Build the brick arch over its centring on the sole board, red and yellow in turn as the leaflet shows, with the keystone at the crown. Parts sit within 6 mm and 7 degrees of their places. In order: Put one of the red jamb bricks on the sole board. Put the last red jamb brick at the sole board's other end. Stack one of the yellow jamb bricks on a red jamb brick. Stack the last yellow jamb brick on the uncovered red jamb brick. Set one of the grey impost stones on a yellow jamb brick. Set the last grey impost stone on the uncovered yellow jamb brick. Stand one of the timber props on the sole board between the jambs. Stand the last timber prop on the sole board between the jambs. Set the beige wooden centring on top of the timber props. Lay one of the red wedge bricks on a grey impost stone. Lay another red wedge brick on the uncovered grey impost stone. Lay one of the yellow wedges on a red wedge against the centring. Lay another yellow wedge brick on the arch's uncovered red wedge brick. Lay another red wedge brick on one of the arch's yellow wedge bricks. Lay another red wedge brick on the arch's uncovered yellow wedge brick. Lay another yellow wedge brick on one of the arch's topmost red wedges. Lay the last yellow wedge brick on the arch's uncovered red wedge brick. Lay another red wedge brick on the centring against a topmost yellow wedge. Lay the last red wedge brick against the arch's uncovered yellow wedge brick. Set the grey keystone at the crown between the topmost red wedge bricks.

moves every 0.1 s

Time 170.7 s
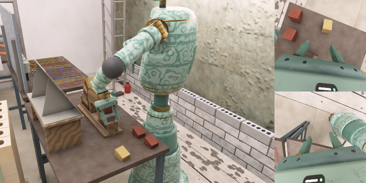C524 R487662694500600500590500455059e540578734 L474672515535586463424503435068e480582481

L515536464489499493500
L513532467490499494500
L511528472492499495500
L508519481494499496500
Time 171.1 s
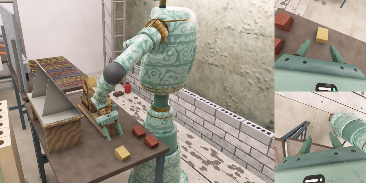C524 R487662694500600500590500455059e540578734 L479686501543577453426501433068e480589484

L505512487496500498500
L502507493498500499500
L501504497
hold
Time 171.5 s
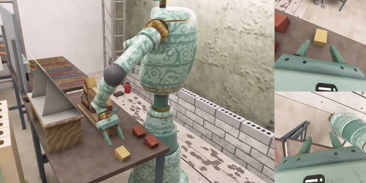C524 R487662694500600500590500455059e540578734 L480688499545575451426500433068e480592486

hold
hold
L506508494
L511516488
L514521485499499500500
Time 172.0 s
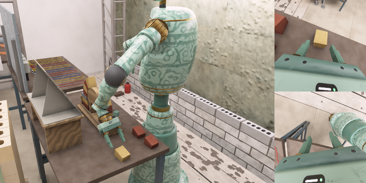C524 R487662694500600500590500455059e540578734 L483692496545575451426500433068e482593486

L514522485
L512519488500500501500
L509513491
L505508495
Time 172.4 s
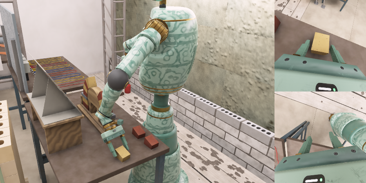C524 R487662694500600500590500455059e540578734 L488700491545574450426499432068e484597487

L503505497500500500476
hold
L501501499
hold
hold
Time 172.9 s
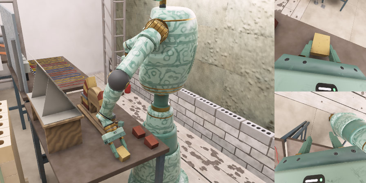C524 R487662694500600500590500455059e540578734 L488701490545574450426499432050e485598487

L501490502500498502493
L502479507499495505500
L504472520495487510500
L506470534491479515500
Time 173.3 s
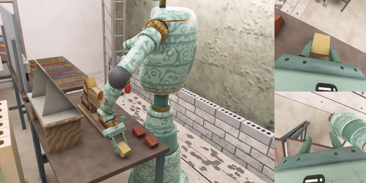C524 R487662694500600500590500455059e540578734 L489694494543577453433491426050e486593483

L506471541490474518500
L506474543490472519500
L506474544490471519500
L505474544491471518500
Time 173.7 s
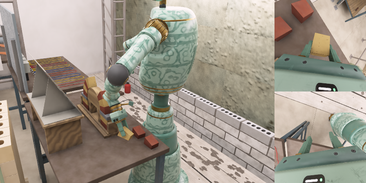C524 R487662694500600500590500455059e540578734 L492682512537583458474466410050e484590482

L504472544492470518500
L502471544492469517500
L500470544492469517500
L498469544493469517500
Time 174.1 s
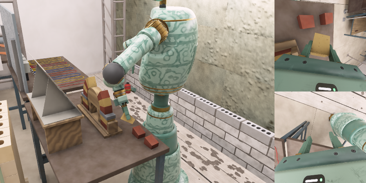C524 R487662694500600500590500455059e540578734 L493670531531588464526456414050e479590486

L495469544494469516500
L491469543495468515500
L486469543495467515500
L482470542496467514500
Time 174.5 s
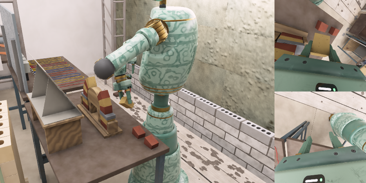C524 R487662694500600500590500455059e540578734 L489657551524593471572463441050e467588497

L478471540497468513500
L474472538497467513500
L470475534498466513500
L466477530499466513500
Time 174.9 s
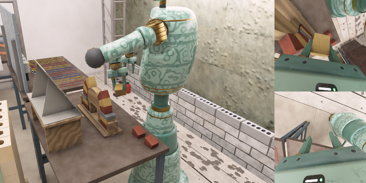C524 R487662694500600500590500455059e540578734 L478645567517596478597479485050e456579510

L463483521499467512500
L460490511500467511500
L462498500501470509500
L465503492501475508500
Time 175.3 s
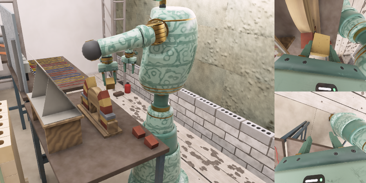C524 R487662694500600500590500455059e540578734 L462640573511598484594495533050e454572511

L473506489501482506500
L482506490501487504500
L489504492500492503500
L493502494500495502500
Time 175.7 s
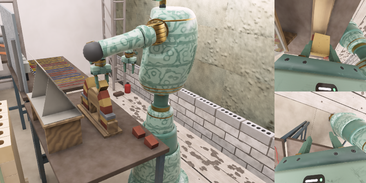C524 R487662694500600500590500455059e540578734 L453643569507599487585501552050e456572506

L495501496500497501500
L497500498500498500500
hold
hold
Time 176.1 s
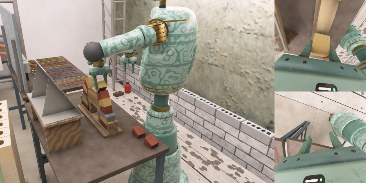C524 R487662694500600500590500455059e540578734 L451644568507599488583501555050e456573505

hold
L500500500
L500502500
L500504501
L500504501
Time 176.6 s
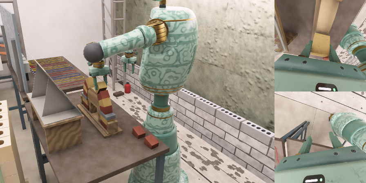C524 R487662694500600500590500455059e540578734 L451645569507599488584501555050e456573506

L500504501
L500504500
L500504499
L501504499
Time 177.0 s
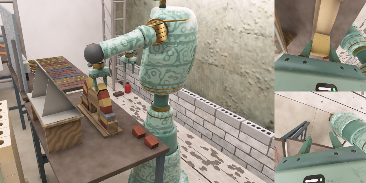C524 R487662694500600500590500455059e540578734 L451647569507599488584501555050e457575506

L502503498
L502502498
L501502499500499500515
hold
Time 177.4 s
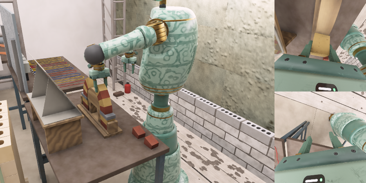C524 R487662694500600500590500455059e540578734 L451648568507599488583501556050e457575505

L501501499500500500500
hold
L501500499
hold
hold
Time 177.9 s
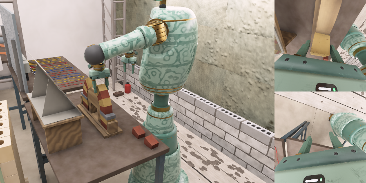C524 R487662694500600500590500455059e540578734 L451649568507599488583501555065e457576505

hold
R502500509 L500490501
R503500519 L499480502
R504499527 L498475503
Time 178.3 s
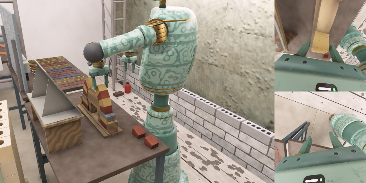C524 R488662699500600500590500456059e542576734 L451643568507599488583501555065e457573505

R505499530 L498474503
R504499526 L497475500500502500500
R503500519 L495478496501504500503e502491493
R502500512 L491483488503510500500
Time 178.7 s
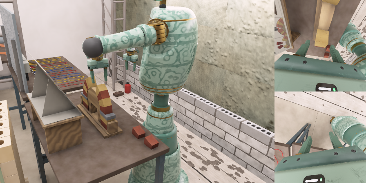C524 R490663709500600500590500455059e547572736 L449633568506599489586500551068e456567504

R501499507 L487490481505516501500
L483494475506520502500
L482495472507521502500
L484497475505518502500
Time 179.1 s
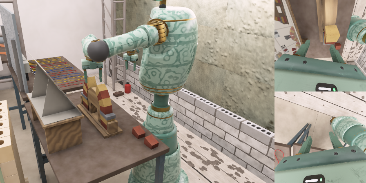C524 R490662711500600500590500456059e547571736 L442630557502600497597498524068e464568492

L487498480504515502500
L492499488502510502500
L496499494501505501500
L499499497
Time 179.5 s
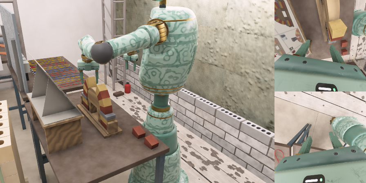C524 R490662711500600500590500456059e547571736 L438630553501600500599499512068e468568487

hold
L500500500500500501500
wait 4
R501500500
hold
hold
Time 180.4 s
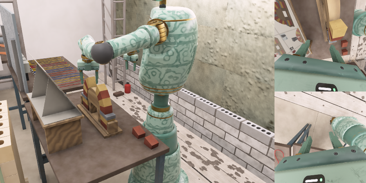C524 R490662710500600500590500456059e547571736 L438630552500600500599500512068e468568487

hold
B500499501
B501497507
B501493516
B502489524
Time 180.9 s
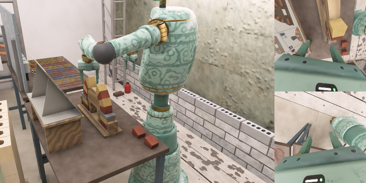C524 R487662711500600500591500458059e544571737 L440630551500600500599500514068e471568487

B503486532
B504483540
B505480548
B506476556
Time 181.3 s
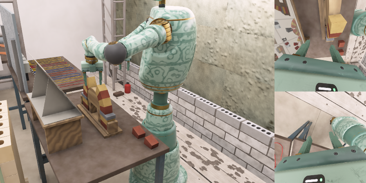C524 R474662711500600500595500469059e527571744 L445630547500600500597500526068e484568486

B507473561
B507471567
B508470571
B509468576
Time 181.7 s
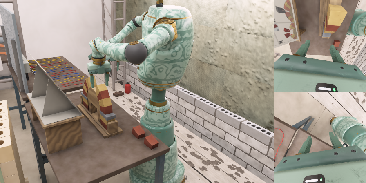C524 R452662707500600500599500488059e498571750 L456630541500600500590500544068e506568489

B509466579
B509465581
B509465582
B510464584
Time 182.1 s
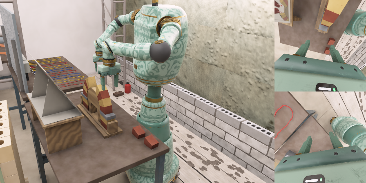C524 R427662697500600500599500512059e461571749 L470630537500600500577500564068e532568498

B510464583
B509465581
B509467578
B509468575
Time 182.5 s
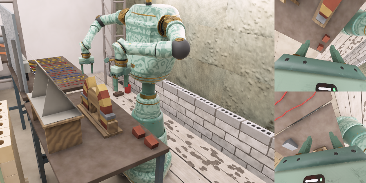C524 R404662681500600500593500536059e424571740 L486630536500600500558500581068e554568514

B508469571
B507472566
B507474561
B506476556
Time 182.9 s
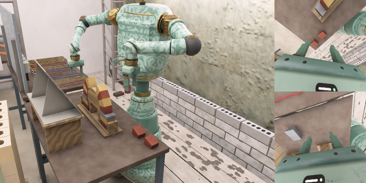C524 R389662664500600500584500554059e397571725 L498630538500600500541500591068e570568530

B505479549
B504482540
B503485533
B502490525
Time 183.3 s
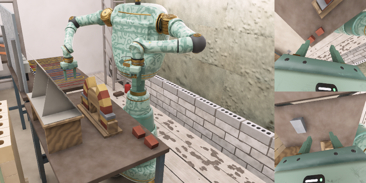C524 R381662651500600500577500564059e381571714 L505630541500600500529500596068e578568542

B502493517
B501496508
hold
hold
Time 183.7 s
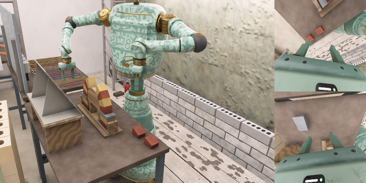C524 R379662648500600500574500567059e377571710 L507630541500600500526500597068e579568545

hold
hold
hold
L500511501498504499500
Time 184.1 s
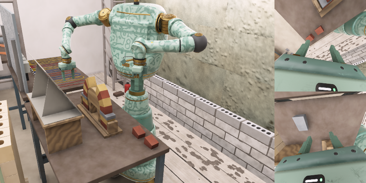C524 R380662648500600500574500567059e377571711 L507630542500600500526500597068e579568545

L499524502496508497500
L499535503494512495500
L498543503493515494500
L498548503493517493500
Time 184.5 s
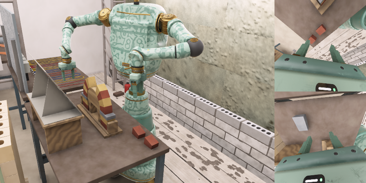C524 R380662648500600500574500567059e377571711 L507644542506599492542505591068e574575545

L498549503493518492500
L498550503493518492500
L498551504493517492500
L498550504493517491500
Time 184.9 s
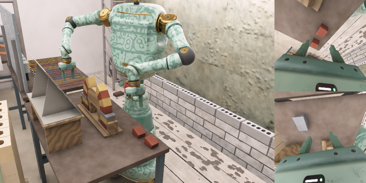C524 R380662648500600500574500567059e377571711 L506666544514597480565506576068e565588547

L498548503494517490500
L498541503495514491500
L499534503496511493500
L499524502497509495500
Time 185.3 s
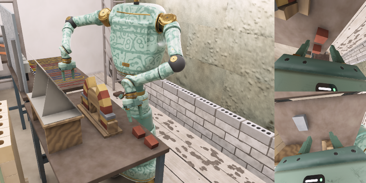C524 R379662648500600500574500567059e377571711 L505684545522592469580501560068e555598551

L499515501498506497500
L500508501
L501504500499501499500
L500502500
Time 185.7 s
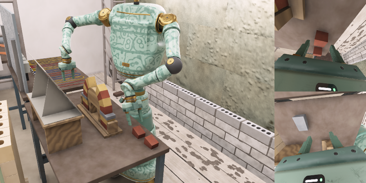C524 R380662648500600500574500567059e377571711 L505689545523591466583500556068e553601553

hold
hold
hold
L504507496500501500500
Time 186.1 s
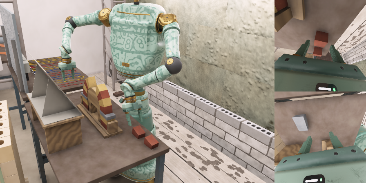C524 R380662648500600500574500567059e377571711 L505689545523591465583500555068e553601553

L508516493
L509522492
L507523492
L505518493499501500500
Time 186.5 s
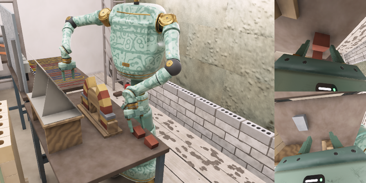C524 R380662648500600500574500567059e377571711 L508699541523591465584499555068e552604555

L504512495
L503508497
L501505498500500500476
L500502499
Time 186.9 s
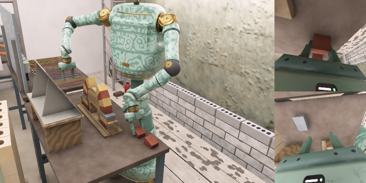C524 R380662648500600500574500567059e377571711 L509702540524590464584499554049e552606556

L500501500
hold
L500501500500500501493
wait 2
L500499500500499500500
L500498499
L500495499
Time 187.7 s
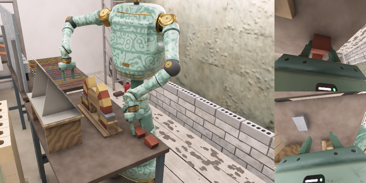C524 R380662648500600500574500567059e377571711 L509702540524590465584499555050e552606556

L500493500
L500492501
L499493502501500500500
L498492504501500501500e501494495
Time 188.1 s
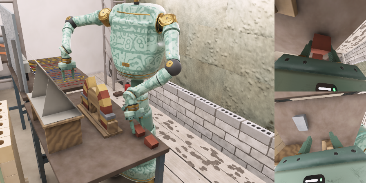C524 R380662648500600500574500567059e377571711 L509699540524591465584499555050e553604555

L496490506502500502500
L494489510504500502500
L490487514506500504500
L484485523509500506500
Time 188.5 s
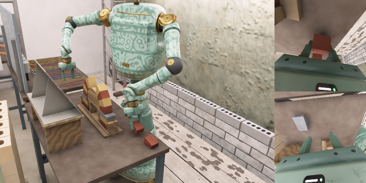C524 R380662648500600500574500567059e377571711 L506695544520593470584500555050e554602553

L479482531512500508500
L474477537515500510500
L472473540516500511500
L472470540516500511500
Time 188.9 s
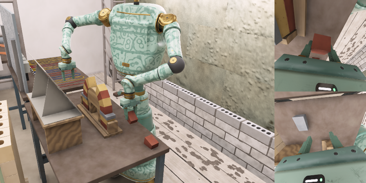C524 R380662648500600500574500567059e377571711 L496685560506599490584500555050e556599551

L473468540516500511500
L473465539516500511500
L473463537516500511500
L472461534515500510500
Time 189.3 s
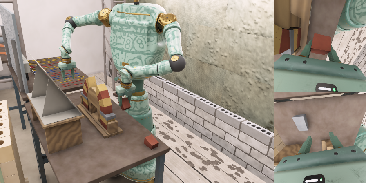C524 R380662648500600500574500567059e377571711 L485671576491599514584500555050e557597550

L472460533515500510500
L471460530514500510500
L468459527514500510500
L465460524514500509500
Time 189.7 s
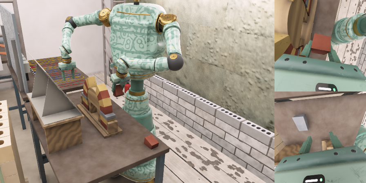C524 R380662648500600500574500567059e377571711 L472654590477591534584500555050e553595549

L462462519513500508500
L457467512511500508500
L453473505510499508500
L456483498508499506500
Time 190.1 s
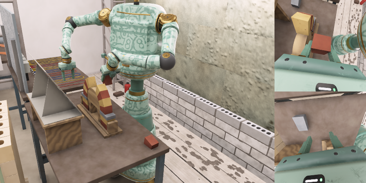C524 R380662648500600500574500567059e377571711 L454640596468581549584500555050e541594549

L463491493505500504500
L471498491503500503500
L479502492
L486503494
